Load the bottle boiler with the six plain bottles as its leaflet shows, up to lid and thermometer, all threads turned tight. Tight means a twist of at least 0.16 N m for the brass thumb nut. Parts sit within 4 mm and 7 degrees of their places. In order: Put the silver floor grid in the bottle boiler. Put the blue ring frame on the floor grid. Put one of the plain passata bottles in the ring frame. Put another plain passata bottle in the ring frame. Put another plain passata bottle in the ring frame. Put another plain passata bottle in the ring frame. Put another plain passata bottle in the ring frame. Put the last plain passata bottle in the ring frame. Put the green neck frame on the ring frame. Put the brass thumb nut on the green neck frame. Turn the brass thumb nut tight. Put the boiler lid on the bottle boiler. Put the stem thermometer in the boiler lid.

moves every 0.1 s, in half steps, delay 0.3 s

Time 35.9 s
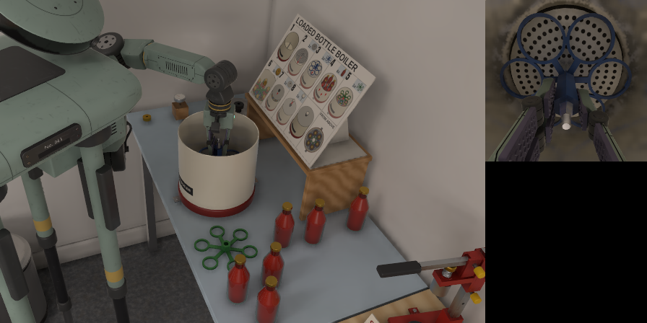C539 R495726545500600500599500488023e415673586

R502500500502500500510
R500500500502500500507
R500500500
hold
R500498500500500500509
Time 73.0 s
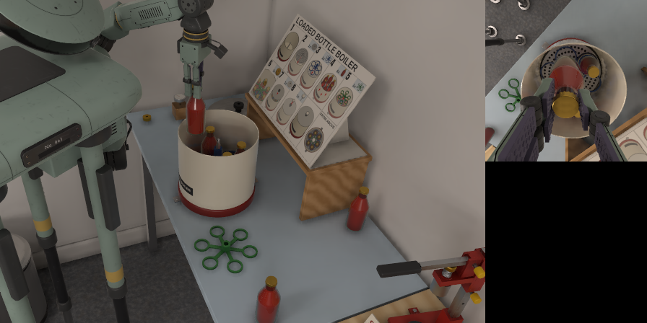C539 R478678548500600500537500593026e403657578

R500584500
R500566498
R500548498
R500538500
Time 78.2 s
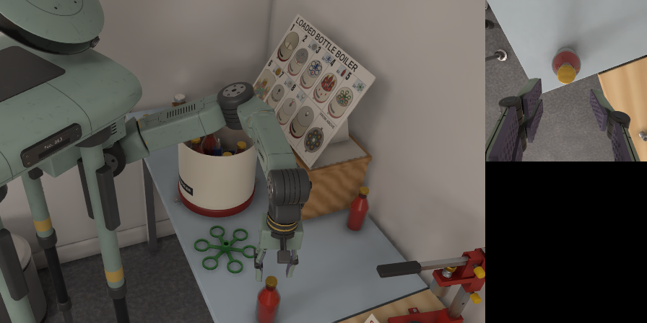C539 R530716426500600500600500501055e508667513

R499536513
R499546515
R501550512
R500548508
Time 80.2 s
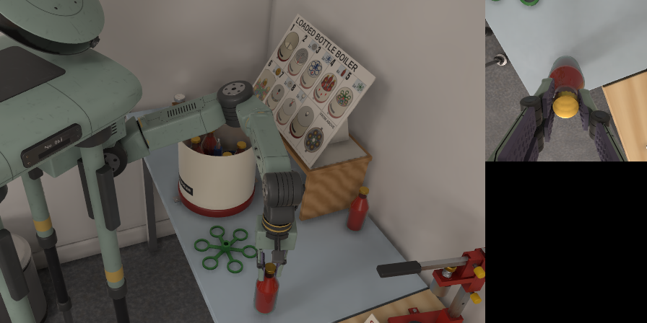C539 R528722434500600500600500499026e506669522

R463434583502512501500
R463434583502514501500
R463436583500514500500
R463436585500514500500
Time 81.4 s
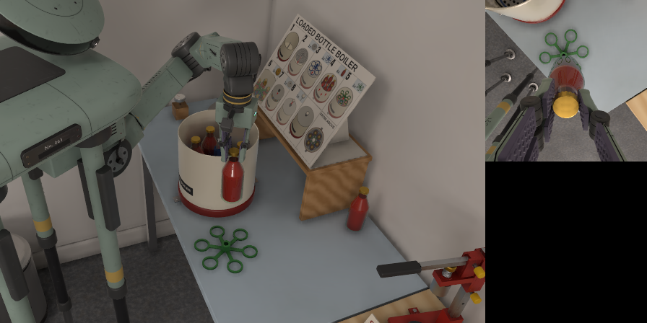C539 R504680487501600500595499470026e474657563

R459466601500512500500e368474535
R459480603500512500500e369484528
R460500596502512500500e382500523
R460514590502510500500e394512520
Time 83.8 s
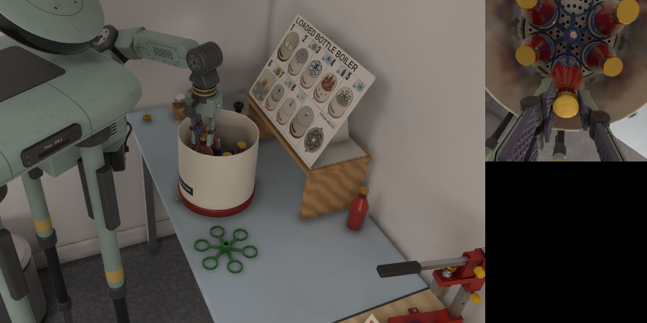C539 R485707532500600501587500451026e415667584

R500538500
R500522500
R500508500
R500500500
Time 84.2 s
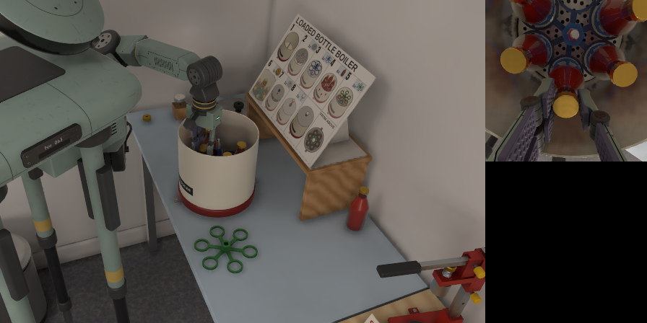C539 R485717532500600501587500451026e414671585

hold
hold
R500500500500500500510
R500500500500500500507
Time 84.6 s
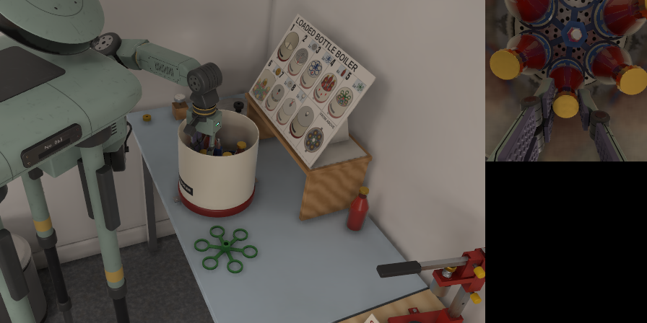C539 R485720532500600501587500451026e414673586

hold
hold
R500492500500500500503
R500476500
R500454500
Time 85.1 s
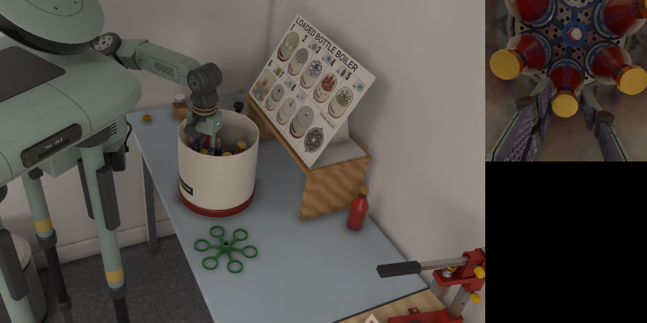C539 R485720532500600501587500451033e414673586

R498434500
R507428496
R524436488
R550452475502500500519
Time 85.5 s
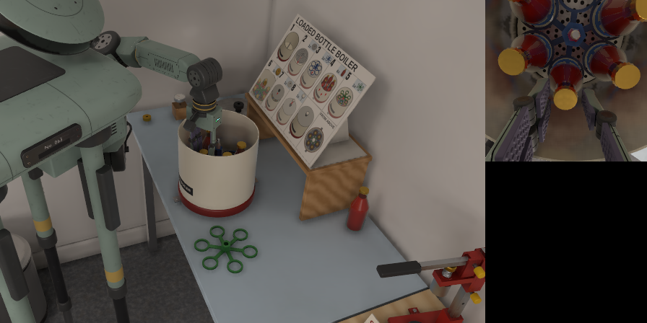C539 R485715532500600501587500451036e414671585

R577468462503500497500
R596482454505500497500e600446471
R603490452505500497500e609456467
R605496451505500497500e620490470
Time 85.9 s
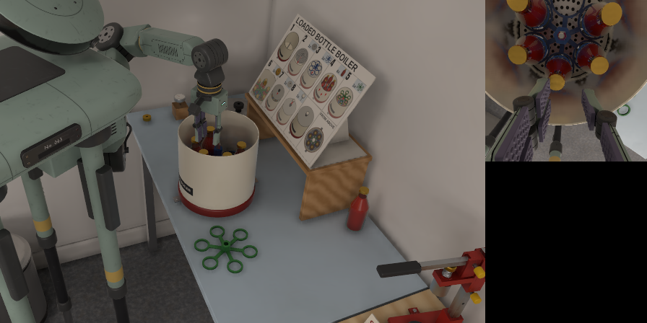C539 R490702529501600502587500451036e421663583

R607500449505500495500e621502466
R603504450505500495500
R605502449505500495500
R607504451505500495500e609516448
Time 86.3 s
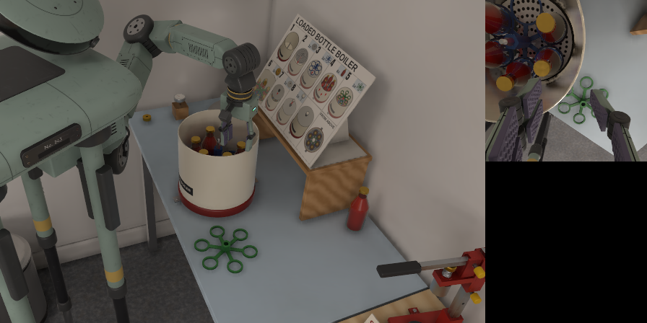C539 R511699519502600505587501451055e445655576

R608506453507500494500e606526445
R606508453507500494500
R606506455507500494500
R608506461505500495500
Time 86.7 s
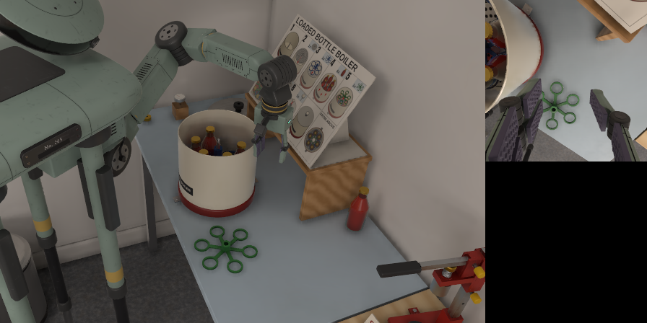C539 R533699509504600509587501451055e467655566

R610510469505500495500
R611514483507500494500
R612518501507500494500
R608524521507500494500
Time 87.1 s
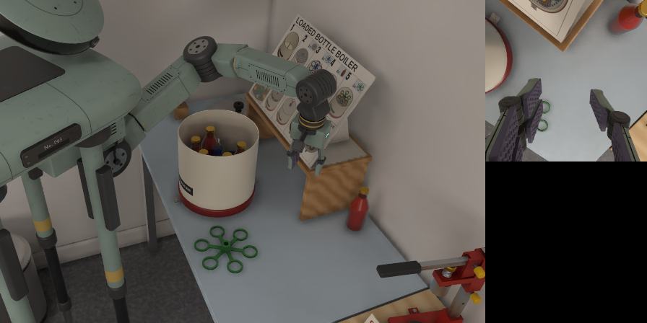C539 R556700499506599513587501451055e486657551

R606530538505500495500
R598538548505500495500
R587548553505500495500
R567548545505502495500
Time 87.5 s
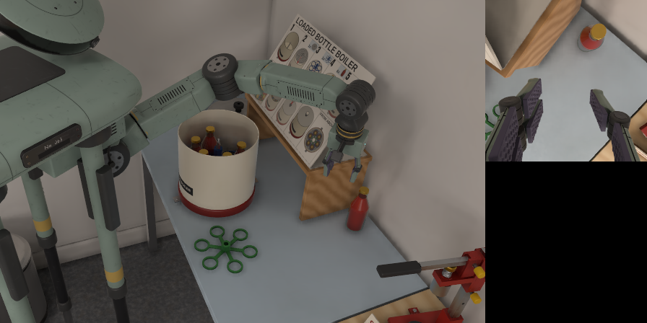C539 R579704499508598517587501451055e498661535

R541544531
R519532518503500497500
hold
R500504502501500498500
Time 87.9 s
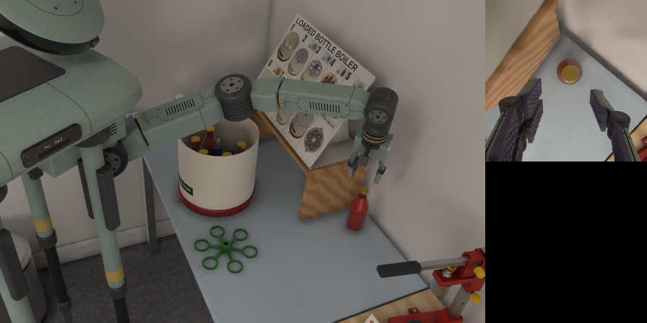C539 R597712508510598520587501451055e506669523

hold
hold
hold
R503516503
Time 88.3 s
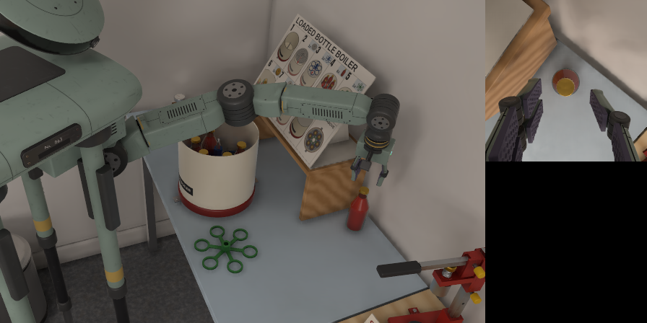C539 R599716510512597521587500451055e507671523

R503532505500500500483
R502550508
R501560506
R501550504
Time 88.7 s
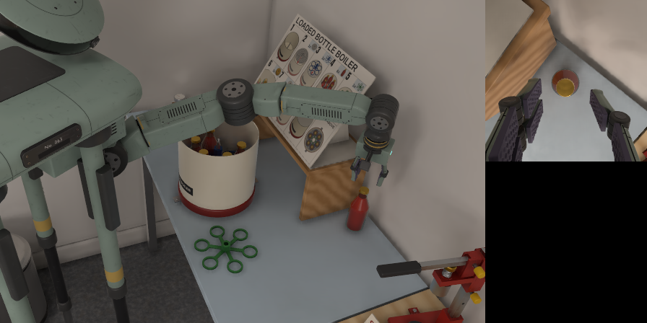C539 R599717510512597521587500451055e507671524

R500536500500500500478
R500518500
R500508500
hold
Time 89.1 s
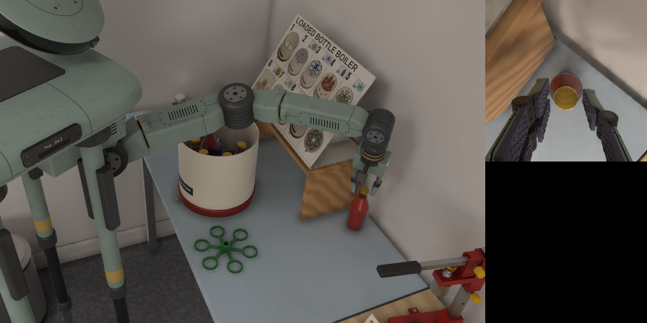C539 R600728511512597521587500451038e507676527

hold
R498488500
R493470498
R476444487500502500500
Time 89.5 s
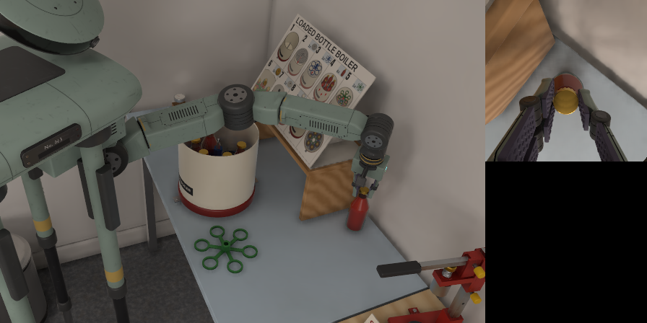C539 R600730511512597521587500451026e507677527

R455424476
R435416469500502500500
R422420466500502500500
R414426461
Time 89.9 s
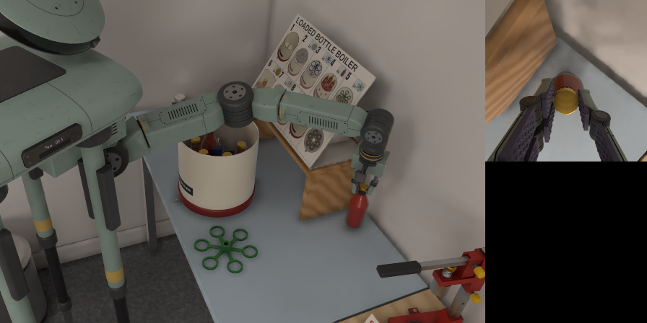C539 R598725510512597521587500451026e506674529

R410430462499502502500
R412434468499504502500
R409434473
R406432480500502500500
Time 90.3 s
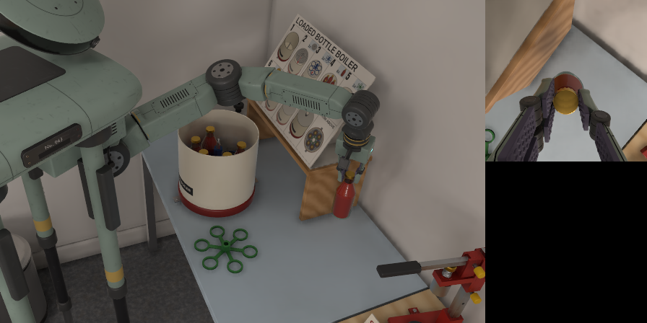C539 R582709503513597521586499449026e498663537

R405430490500504500500
R412432509
R415432529500502502500
R424432550500504502500
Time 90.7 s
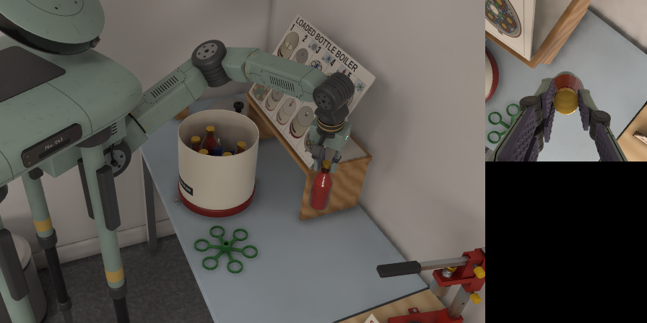C539 R563695498513597520585499447026e489653544

R432434566
R439438577500502500500
R440442583500504500500
R439450587
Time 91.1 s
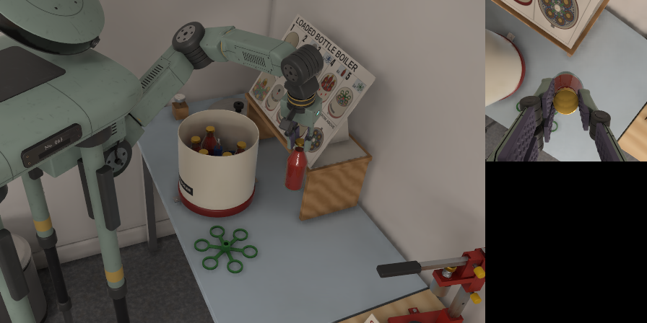C539 R545682503514597520583500445026e476646553

R440458591500502502500
R437472594500502502500
R435484596
R433494597500502500500
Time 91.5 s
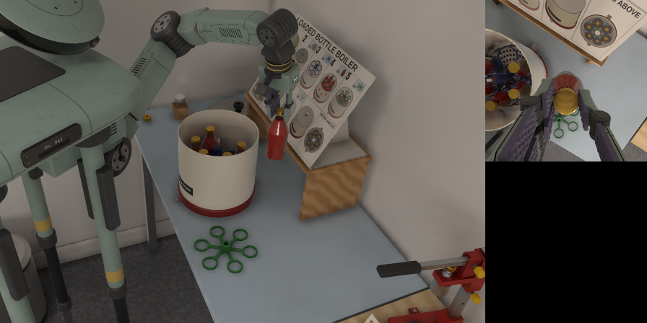C539 R532670520514597520582499443026e461644563

R437502594500504500500
R436510592e413534538
R440514583e404512520
R454514565e420504509
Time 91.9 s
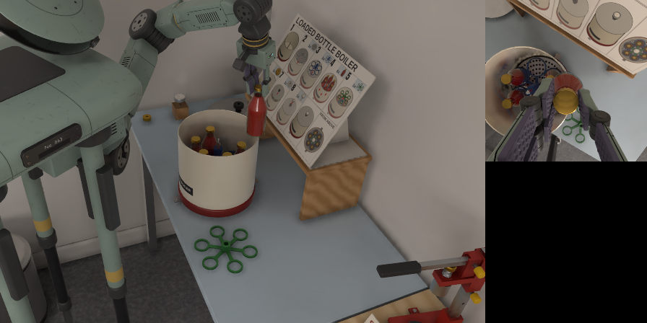C539 R519667539514597520581500442026e444649573

R471510540500502502500e452508506
R488504517
R497500505
hold
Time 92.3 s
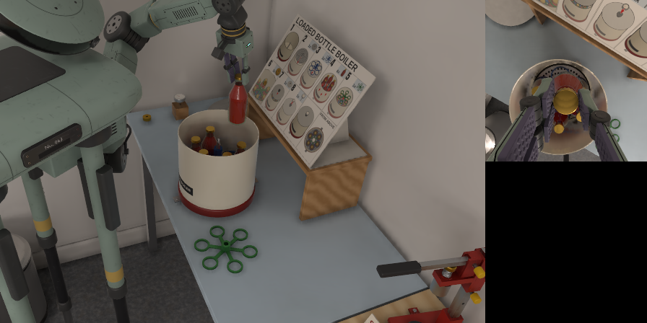C539 R508669555515597519580500441026e426653578

hold
R500510500
R500526500
R498548500e474504502
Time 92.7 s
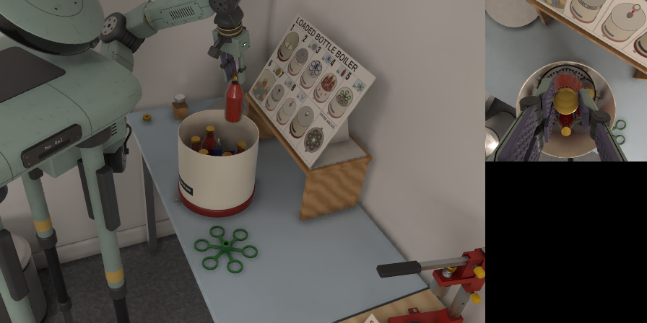C539 R505671559514597519580500440026e424654579

R498566500e466504502
R498582500e475520508
R500592500e485538516
R500590500e490540517
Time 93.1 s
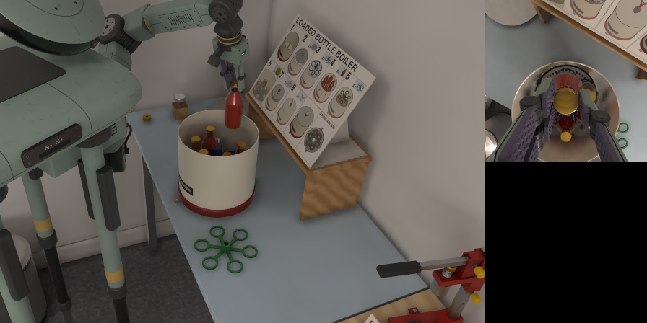C539 R505678559514597520580500440026e422656579

R500582498
R500566498
R500548498
R498540500
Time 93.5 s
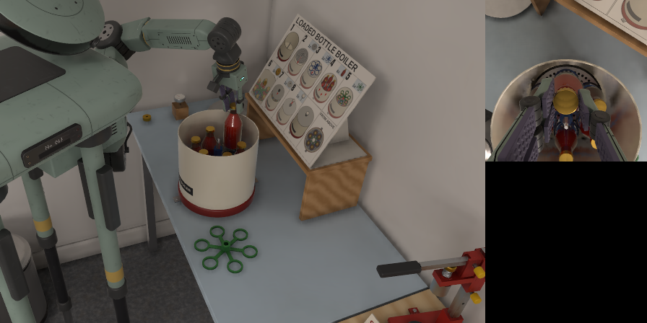C539 R505698559514597520580500440026e417662582

R498538500
R500544500
R500546498
R498538499
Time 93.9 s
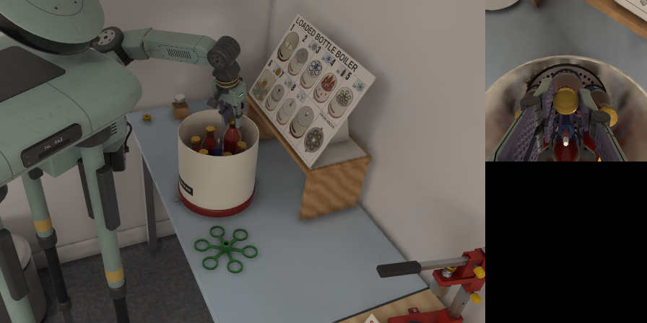C539 R505709559514597520580500440026e416668584

R498522500
R500508500
hold
hold
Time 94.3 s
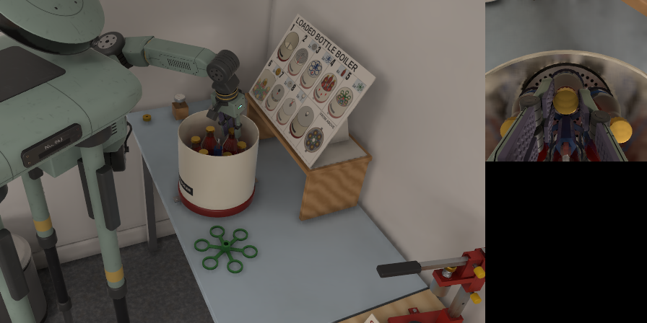C539 R505718559514597520580500440026e416672585

hold
R500502500498500500510
R500502500498500500507
hold
hold
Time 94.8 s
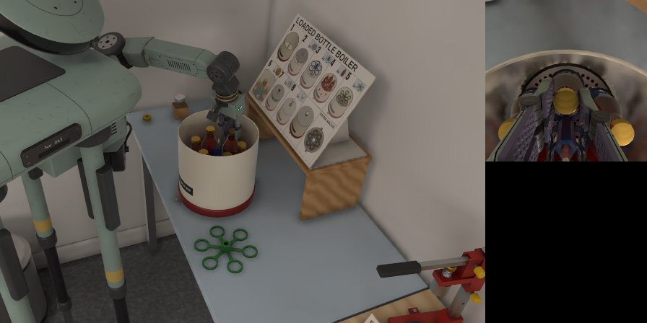C539 R505719559514597520580500440026e416673586

R500492500
R500478500
R500456500
R500436500
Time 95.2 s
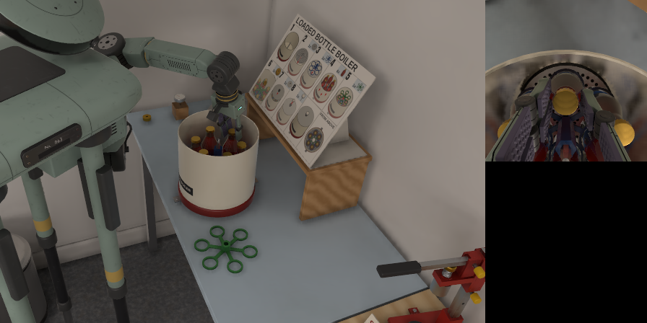C539 R505719559514597519580500440033e416673586

R500430490500498500503
R499436471499494502500
R500450442497490503521
R501462413495488503500
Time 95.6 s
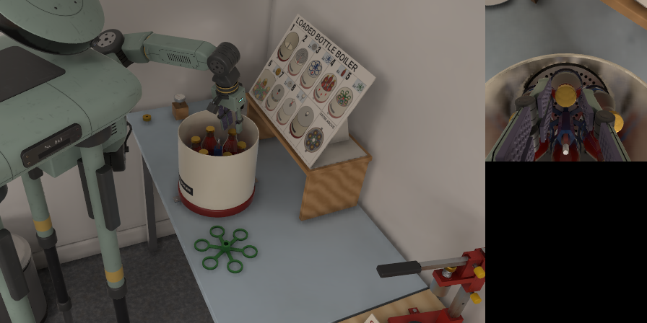C539 R505713559514597519580500440033e416669585

R501478397495486503500
R500488393495484503500
R500494391493482504500e569472481
R499498387491482504500e583488484
